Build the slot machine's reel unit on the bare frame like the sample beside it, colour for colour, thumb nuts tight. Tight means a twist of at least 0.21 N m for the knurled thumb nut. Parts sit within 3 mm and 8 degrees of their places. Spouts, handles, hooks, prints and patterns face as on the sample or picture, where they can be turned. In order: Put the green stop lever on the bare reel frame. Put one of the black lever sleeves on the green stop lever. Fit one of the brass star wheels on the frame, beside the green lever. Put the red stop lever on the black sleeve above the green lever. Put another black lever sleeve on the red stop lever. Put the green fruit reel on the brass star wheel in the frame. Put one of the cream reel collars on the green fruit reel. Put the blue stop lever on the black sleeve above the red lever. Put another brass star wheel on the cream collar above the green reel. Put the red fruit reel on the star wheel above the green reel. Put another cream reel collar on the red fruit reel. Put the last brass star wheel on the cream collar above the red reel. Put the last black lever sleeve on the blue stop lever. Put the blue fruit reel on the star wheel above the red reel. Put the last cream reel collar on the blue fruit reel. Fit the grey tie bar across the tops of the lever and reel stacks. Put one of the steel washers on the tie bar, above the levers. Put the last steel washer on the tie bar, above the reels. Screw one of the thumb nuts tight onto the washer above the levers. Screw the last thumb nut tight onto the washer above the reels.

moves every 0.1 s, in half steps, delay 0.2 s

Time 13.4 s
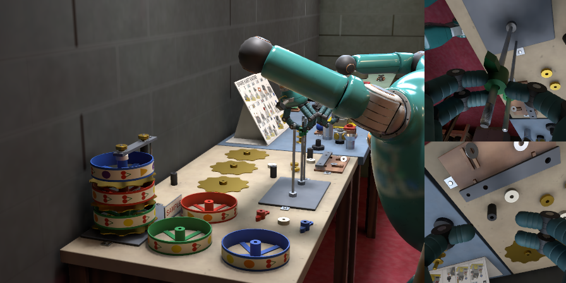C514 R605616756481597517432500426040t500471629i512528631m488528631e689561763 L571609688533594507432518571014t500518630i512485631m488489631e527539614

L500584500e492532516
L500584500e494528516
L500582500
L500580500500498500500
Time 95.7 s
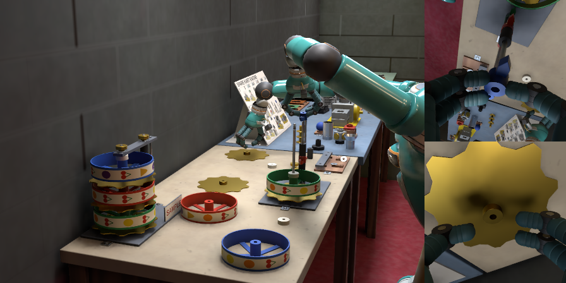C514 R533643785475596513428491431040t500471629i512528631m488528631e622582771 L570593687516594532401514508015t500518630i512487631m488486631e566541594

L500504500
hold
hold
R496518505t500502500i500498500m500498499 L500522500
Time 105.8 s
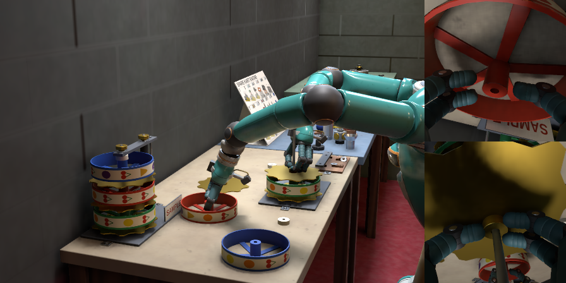C514 R560630659476595481533490406017t500481629i512516630m488514631e601572739 L495645629464592517485512402030t500524629i512476630m488477631e564562569

Rt500496500i500505500m500504500 Li500505500m500505500
Rt500493500i500509500m500510500 Lt500498500i500505500
Rt500490500i500513500m500516499 Lt500497500i500505500m500505500
Rt500490500i500512500m500512499 Lt500496500i500505500m500505500
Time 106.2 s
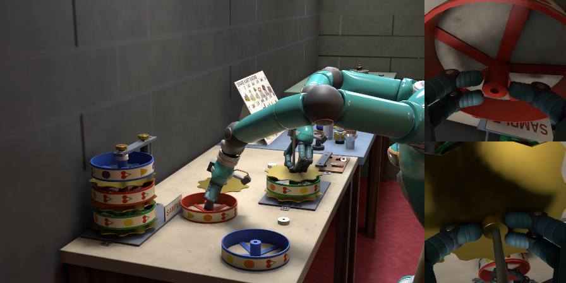C514 R560630659476595481533490406025t500477629i512520630m488519631e601572739 L495646629464592517485512402022t500522630i512482630m488482630e564562569

Rt500491501i500506500m500506500 Lt500501500i500505500m500502500
Lt500500499i500501500
Rm500499500 Lt500493496i500505497m500505497
Ri500499500 Lt500485492i500509494m500510494
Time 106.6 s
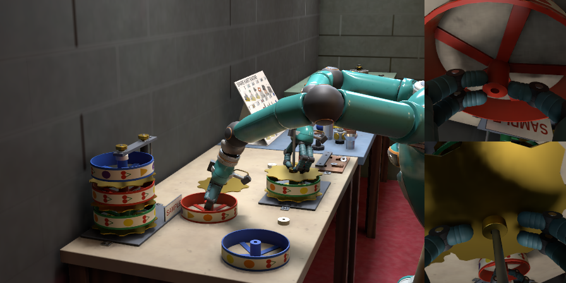C514 R560630659476595482533490406045t500468629i512530630m488530631e601572739 L495645629464592517485512402019t500522630i512485631m488484631e564562569

Lt500481489i500514492m500514492
Rt500499501 Lt500485491i500512493m500512494
Rt500500501 Lt500484491i500514493m500513494
L500500500502500499500t500483490i500514492m500514493
Rt500501501
hold
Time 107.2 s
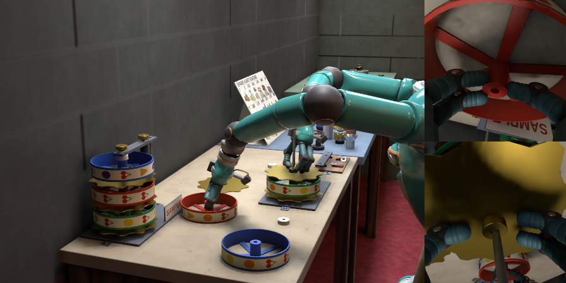C514 R560630659476595482533490406045t500467629i512529630m488529631e601572739 L495645629464592517485512402018t500520630i512485631m488485631e564562569

Rt500501501 Li500515491
R503488500t500501501 L503488500t500482489m500515492
R506464501t500501501 L512462499i500516491
R511434502t500502500 L523432498
R521410505 L539410497
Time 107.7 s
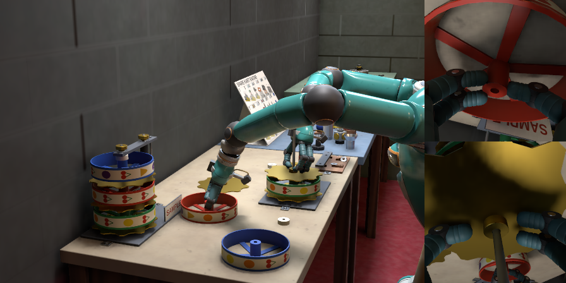C514 R560628659476595482533490406044t500468630i512529630m488529631e602570739 L495644629464592517485512402017t500520630i512485631m488485631e565561568

R525400507 L549402500500504500500
R525398507 L552402505500512500500e534466469
R524398510 L554406511499522498500e532470473
R524396510 L557408519499532498500e527478479
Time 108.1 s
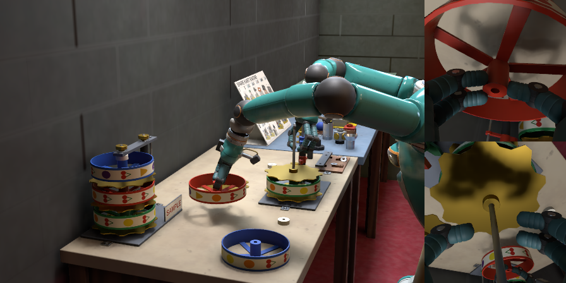C514 R564609660476595481533490406042t500470630i512529630m488529631e605560740 L504625629464592518483513402017t500520630i512485631m488485631e572554560

R522400521e526446506 L560410526499540498500e522482482
R518408539502502499500e530452518 L561414531499546498500e516482491
R509428562e531472534 L560416536499550498500
R499462586e534496555 L559418539499552498500
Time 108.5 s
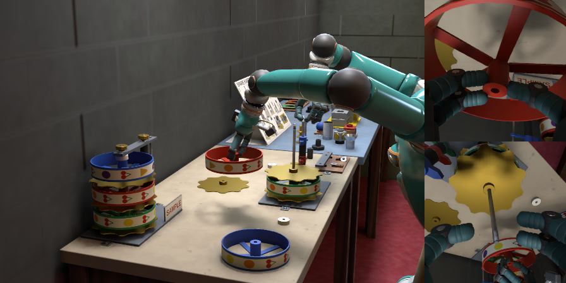C514 R569587664476595481533490406042t500470630i512529630m488529631e610549743 L516606633471592526460512409017t500520630i512485631m488485631e577550556

R490494600e534514566 L560420541499552498500
R485514604 L563420541499552498500e495486518
R483528600 L569432542499548498500
R481532599502500499500 L575448545499540498500
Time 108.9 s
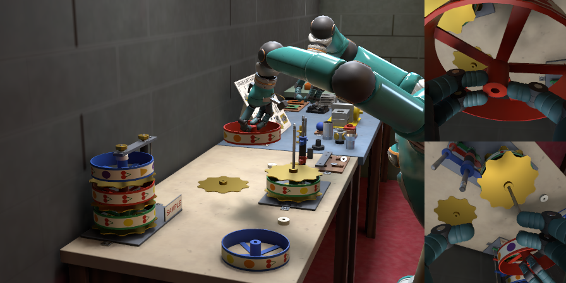C514 R569581683476595482533490406042t500470630i512529630m488529631e618551756 L530588642483593534429512431017t500520630i512485631m488485631e577546559

R479536598 L586468549500530500500e491490521
R479540598 L592488550500520500500
R480548593 L581506546499512498500
R482558586 L564512536
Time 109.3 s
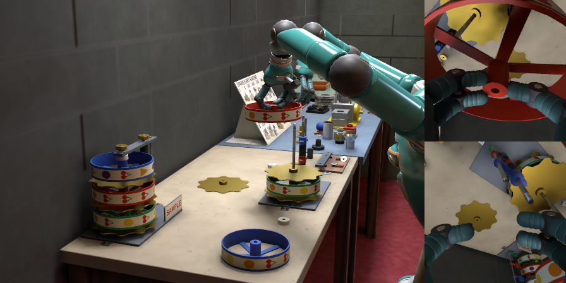C514 R564588704476596482533490406042t500470630i512529630m488529631e625559768 L547579652493593537413512452017t500520630i512485631m488485631e576544563

R482568579 L541510523
R483576570e529534531 L519504509
R484584560e522534524
R485590552e518536522
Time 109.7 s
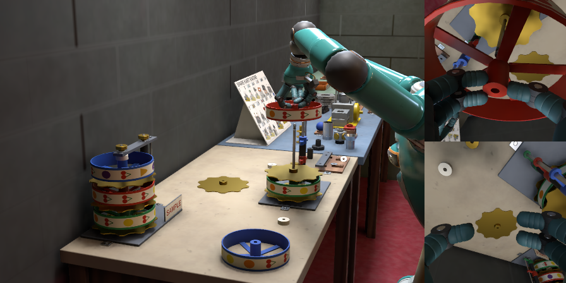C514 R561601722477596482533490406042t500470630i512529630m488529631e632567776 L559581659495593536411512456017t500520630i512485631m488485631e575542565

R486594546
R487594544
R487596541502502499500
R487596541
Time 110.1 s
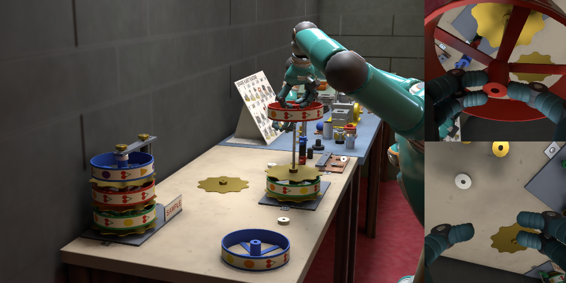C514 R558618732477596482533491406042t500470630i512529630m488529631e635573779 L559581659495593537411512456017t500520630i512485631m488485631e575543565

R488586535
R491566529
R495540518501500502500 Li500516490
R499518508
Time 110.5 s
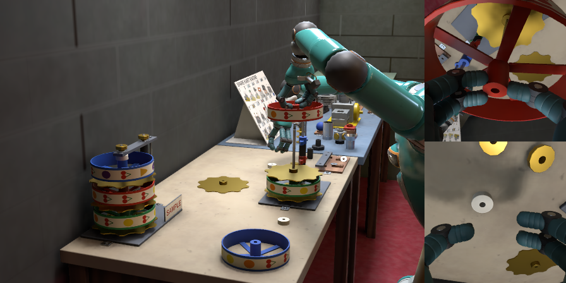C514 R555640741477596483532491406042t500470630i512529630m488529631e636584781 L559581659495593537411513456017t500520630i512485631m488485631e575543565

hold
hold
hold
L500502500
L500506500501500502500
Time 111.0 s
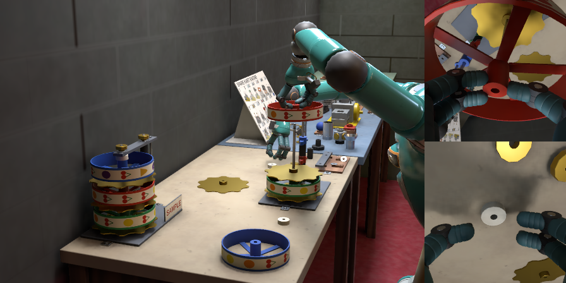C514 R554643743477596483532491406042t500470630i512529630m488529631e636585781 L559581659495593537411513456017t500520630i512485631m488485631e575543565

L500510500502500503500
L500510500
L502510499501498502500
L502510499502498503500
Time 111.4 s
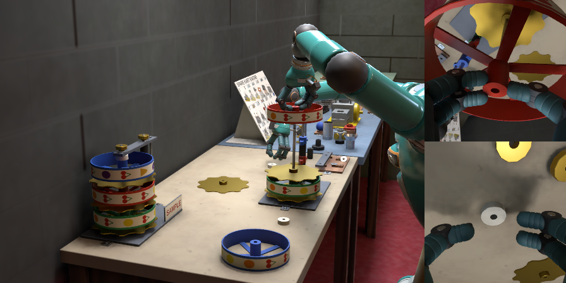C514 R554643743477596484532492406042t500470630i512529630m488529631e636585781 L559583659494593537411512456017t500520630i512485631m488485631e575543565

L500510500
L500510500
L500510500
L500510500
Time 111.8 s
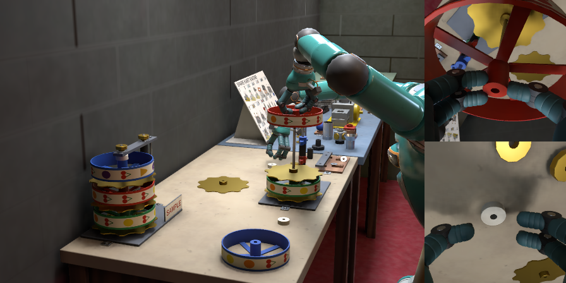C514 R554643743477596484532492406042t500470630i512529630m488529631e636585781 L559585659492592538411511455017t500520630i512485631m488485631e575544563

L500510500
L500506500
hold
hold
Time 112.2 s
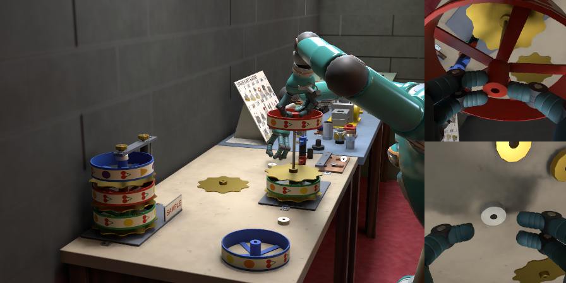C514 R554643743477596484532492406042t500470630i512529630m488529631e636585781 L559588659492592538411511455017t500520630i512485631m488485631e575545563

R495518496e492502496 L500520500
R489536495 L500544500
R490542497 L499564498
R494534499 L499574498e495516493
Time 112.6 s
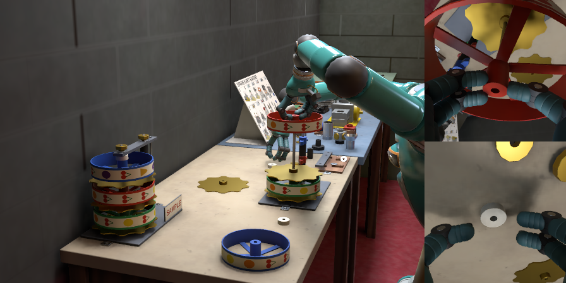C514 R554646743477596484532491406042t500470630i512529630m488529631e636585781 L559591659492592538411511455017t500520630i512485631m488485631e575545563

R499520498 L500576500e494516495
L500574500e490518500
Rt500499500 L500572500e488520501
L500568500e488520501
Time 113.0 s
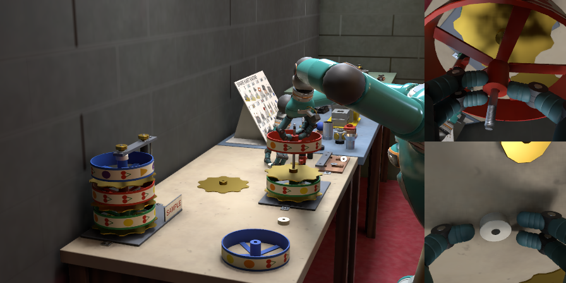C514 R552651743476596484532492406042t500470629i512529630m488529631e634588780 L559608659492592538411511455017t500520630i512485631m488485631e573550562

R500504500 L500552500e491516501
R500504500 L500536500e494510502
L500518500e497504500
Rt500499501
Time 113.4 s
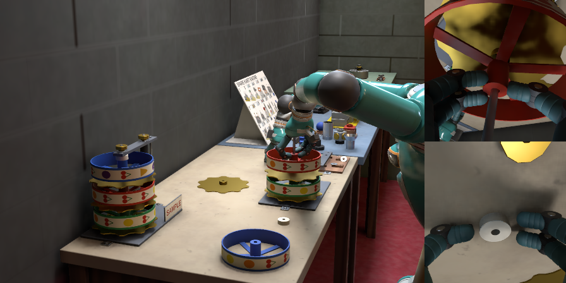C514 R552651742476596484532492406042t500470629i512529630m488529631e634589780 L559620659492592538411511455017t500520630i512485631m488485631e570554563

hold
Ri500500501
Rt500504501i500496501m500496500 L500500500t500486492i500513492m500511495
Rt500505501m500495500 Lt500495498i500505498m500504499
Ri500495500m500495500 Lt500501500i500499500m500499500
Rt500503500i500495500m500495500 Lt500502500i500498500m500498500
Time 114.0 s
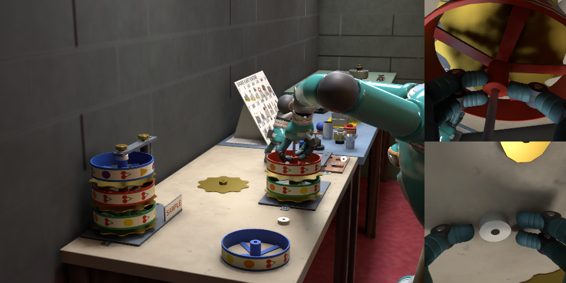C514 R552651742476596484532492406040t500471629i512528631m488528631e634589780 L559621659492592538411511455017t500520630i512485631m488485631e570554563

Rt500502500i500495500m500495500 Lt500504500i500496500m500496500
Rt500502500i500495500m500495500 Lt500505500i500495500m500495500
Rt500503500i500495500m500495500 Lt500511501i500488500m500487500
Rt500503500i500495500m500495500 Lt500507500m500490499
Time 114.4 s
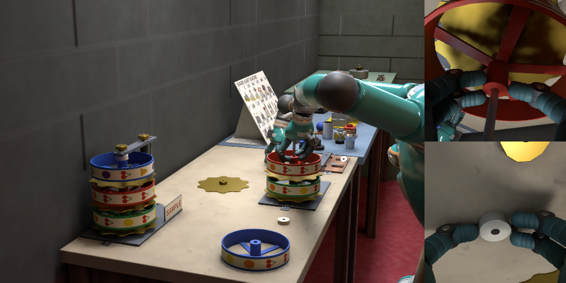C514 R552651742477596484532492406029t500475629i512523630m488521631e634589780 L559621659492592538411511455024t500523630i512482631m488482631e570554563

Rt500503500i500496500m500495500 Lt500504500m500493500
Rt500498500i500499501m500501500 Lt500500499i500497499
Rt500505497i500496498m500495497 Lt500499499m500499500
Rt500512494i500491496m500490495
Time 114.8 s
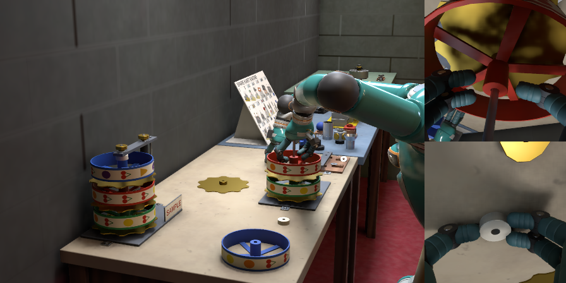C514 R552651742476596484532492406025t500477629i512519630m488518631e634589780 L559621659492592538411511455040t500530630i512472631m488473631e570554563

Rt500518491i500487494m500486493
hold
Rt500518491i500486494m500486493
Rm500485493
hold
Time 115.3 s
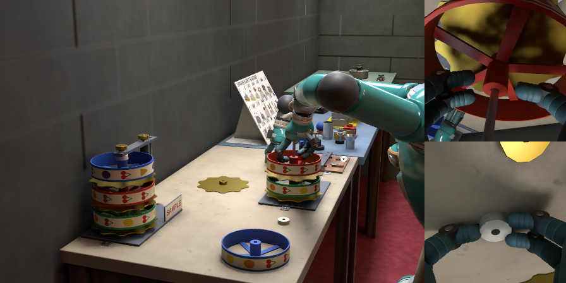C514 R552651742477596484532492406023t500478629i512519630m488518630e634589780 L559621659492592538411511455040t500529629i512472630m488472631e570554563

R502500499i500485493 L499496498
R503478493 L501476494
R506450484 L507452485500496500500
R509420471t500514492i500488494m500488494 L517440461498486501500
R514406461t500512494i500489495m500489495e498454497 L520438435494478502500
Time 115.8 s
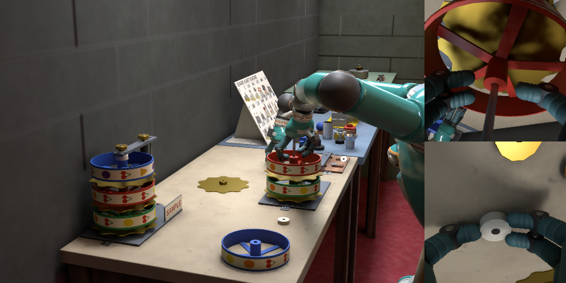C514 R553647741477596484532492406023t500478629i512519630m488517631e634587780 L560616658491592538412511454040t500529629i512472630m488472631e572553561

R512400455e491448491 L496442422491474501500
R511404453 L465448422490472500500
R509408447 L440454429492470499500
R506410439 L428456433492472499500
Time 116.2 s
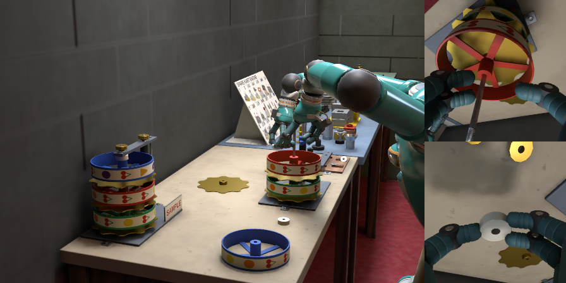C514 R555628733476596484532492406023t500478629i512519630m488517631e634579780 L560605644485593533420508441040t500529629i512472630m488472631e579551552

R503414432 L425456435490474500500
R500420427 L423458436490474500500
R496428422e459458456 L425458438492474499500e498502501
R495432416e457456449 L427460441493474500500e500490507
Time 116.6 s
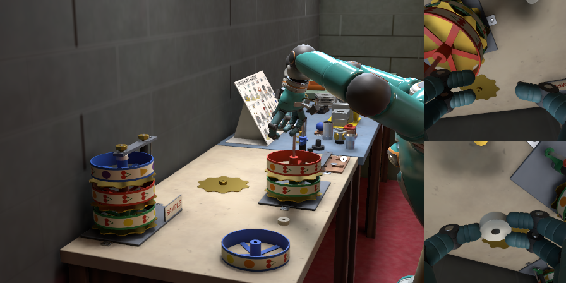C514 R557610720477596484532492406023t500478629i512519630m488517631e628571775 L545595629480595523434504425040t500529629i512472630m488472631e583553547

R492436413e457458442 L439468452493478500500
R491438411 L456476465494484499500
R494444409 L476488480497492500500
R496450405
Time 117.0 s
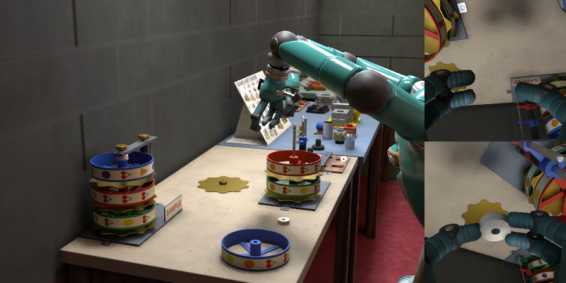C514 R555593699477596484532492406023t500478629i512519630m488517631e617560760 L530587617478597514449501414040t500529629i512472630m488472631e583551549

R503462400
R508472397
R515490396e475476430
R520504400e480482436
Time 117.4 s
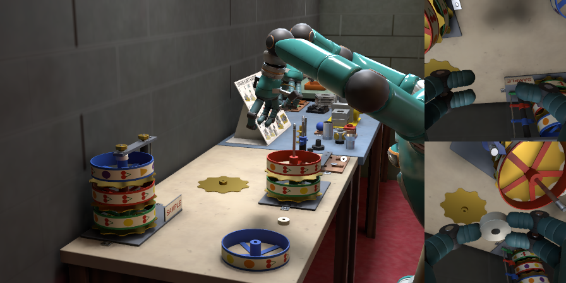C514 R555585678477596484532492406023t500478629i512519630m488517631e609554744 L529586616478597513449500414040t500529629i512472630m488472631e583551549

R520512417e484490450
R517512441
R511508470
R503504490
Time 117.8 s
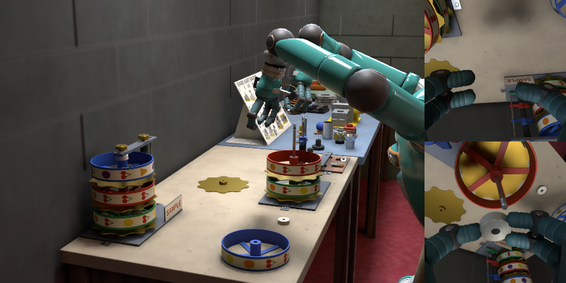C514 R559586660477596484532492406023t500478629i512519630m488517631e606551733 L529586616478597513449500414040t500529629i512472630m488472631e583551549

hold
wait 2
R498504501
R498510501
R500512500501500502500
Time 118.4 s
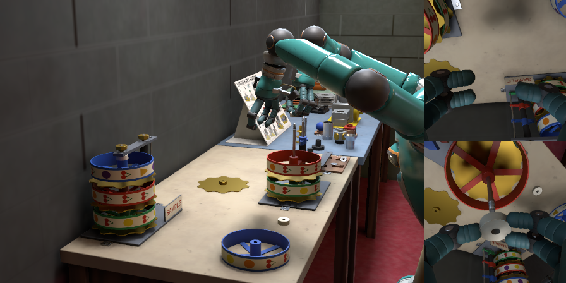C514 R560587659477596484532492406023t500478629i512519630m488517631e605551732 L529586616478597513449500414040t500529629i512472630m488472631e583551549

R500512500
R500510500
R498512501
R498512501
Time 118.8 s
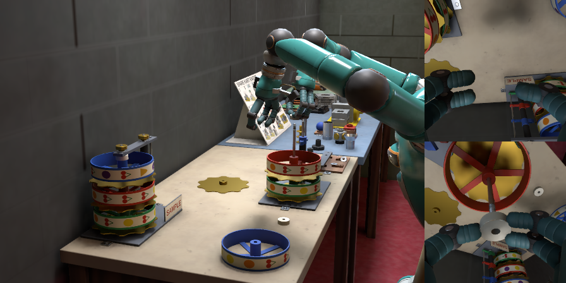C514 R560589659476596484532492406023t500478629i512519630m488517631e605552733 L529586616478597513449500414040t500529629i512472630m488472631e583551549

R500512500
R500512500
R500512500
R500510500
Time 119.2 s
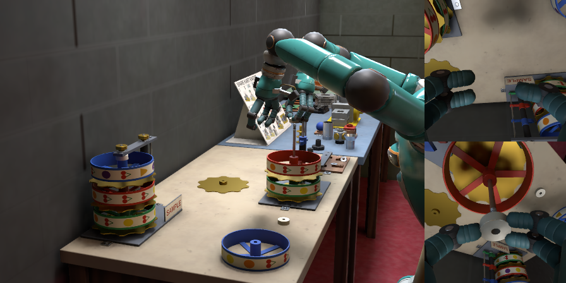C514 R560592659476596484532492406023t500478629i512519630m488517631e604554733 L529586616478597513449500414040t500529629i512472630m488472631e583551549

R500506500
hold
hold
R500520500
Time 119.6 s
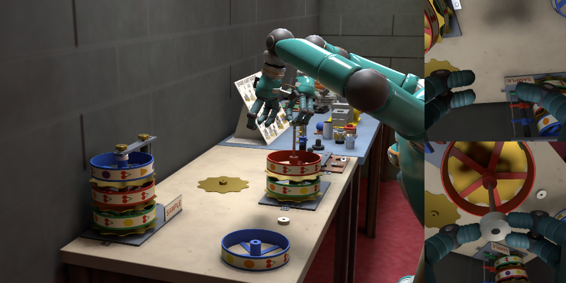C514 R560594659476596484532492406023t500478629i512519630m488517631e604554733 L529586616478597513449500414040t500529629i512472630m488472631e583551549

R500542500501500502500
R500562500
R500572500498500501500e494530512
R501574502498500501500
